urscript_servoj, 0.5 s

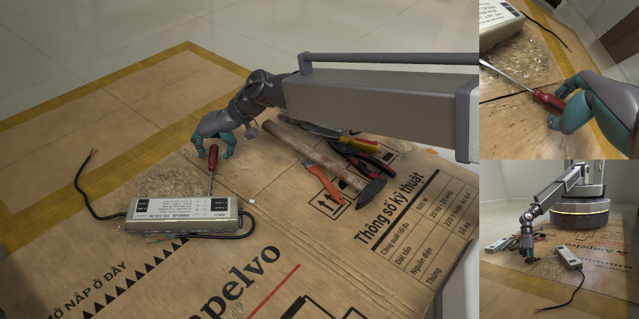R joints 8 68 291 -144 41 114, 855 -26 25, 7 -3 -100, 82 57 4, 45, tips 15 18 122, 24 78 123, 6 79 123, -8 31 77, -18 31 69. Torso joints 10. Camera 325 434 655, 51 -53 -68, -72 -69 0
servoj([0.1336, 1.1859, 0.291, -2.5068, 0.7128, 1.9954])
rq_move(131)
set_thumb([0.015, 0.018, 0.122])
set_index([0.024, 0.078, 0.123])
set_middle([0.006, 0.079, 0.123])
set_ring([-0.008, 0.031, 0.077])
set_little([-0.018, 0.031, 0.069])
set_torso([0.010])

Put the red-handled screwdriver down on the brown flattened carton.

servoj([0.1316, 1.1882, 0.290, -2.5093, 0.7135, 1.9995])
rq_move(133)
set_thumb([0.014, 0.018, 0.121])
set_index([0.024, 0.077, 0.123])
set_middle([0.006, 0.078, 0.123])
set_ring([-0.009, 0.031, 0.077])
set_little([-0.018, 0.033, 0.071])
